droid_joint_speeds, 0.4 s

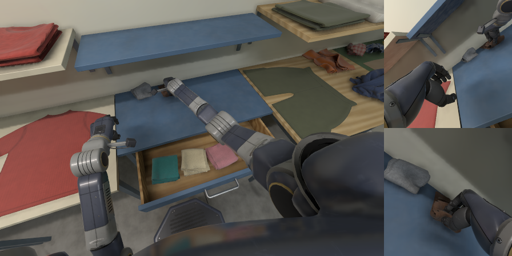R joints -3 58 -30 26 0 -29 31, 784 -94 834, 31 1 -95, 95 3 31, 6, tips 15 31 125, 22 51 126, 4 52 126, -13 49 123, -28 49 110. L joints -57 0 53 119 -4 -54 4, 512 178 932, 46 0 -89, -89 1 -46, 41, tips 15 -19 125, 21 -74 125, 4 -75 125, -12 -75 122, -28 -77 110. Torso joints 581. Base. Head -18 56. Camera 101 -22 1430, 53 -17 -83, -31 -95 0

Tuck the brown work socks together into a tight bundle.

[0.09, -0.09, 0.01, 0.39, 0.04, -0.28, -0.08, 1.00, 0.000, 0.000, 0.000, 0.000, 0.000, 0.000, 0.000, 0.000, 0.000, 0.000, 0.000, 0.000, 0.000, 0.000, 0.000, 0.00, 0.00, 0.00, 0.00, 0.00, 0.00, 0.00, 0.57, 0.000, 0.000, 0.000, 0.000, 0.000, 0.000, 0.000, 0.000, 0.000, 0.000, 0.000, 0.000, 0.000, 0.000, 0.000, 0.000, 0.000, 0.000, 0.000, 0.00, 0.00]
